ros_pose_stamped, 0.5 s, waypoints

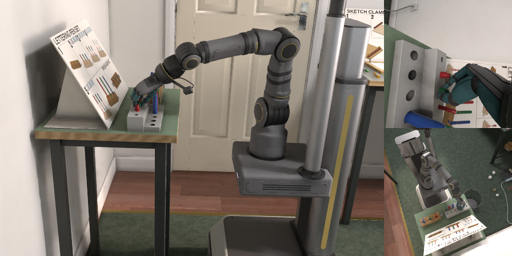R 508 166 59, 34 -48 -81, 83 56 2, 4, tips 13 27 104, 14 50 105, 6 37 57. Base. Camera 371 1404 472, -2 -93 -37, -100 1 4
pose: {position: {x: 0.5076, y: 0.1662, z: 0.0586}, orientation: {x: 0.448, y: 0.839, z: -0.138, w: 0.277}}
gripper: {position: 0.0039}
thumb: {thumb_x: 0.0128, thumb_y: 0.0271, thumb_z: 0.1043}
index: {index_x: 0.0135, index_y: 0.0500, index_z: 0.1052}
middle: {middle_x: 0.0057, middle_y: 0.0370, middle_z: 0.0567}
base: {forward: 0.0000, left: 0.0000, turn_left: 0.000}

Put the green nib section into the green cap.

pose: {position: {x: 0.5076, y: 0.1658, z: 0.0989}, orientation: {x: 0.448, y: 0.839, z: -0.138, w: 0.277}}
gripper: {position: 0.0000}
thumb: {thumb_x: 0.0137, thumb_y: 0.0331, thumb_z: 0.1024}
index: {index_x: 0.0142, index_y: 0.0454, index_z: 0.1036}
middle: {middle_x: 0.0057, middle_y: 0.0370, middle_z: 0.0553}
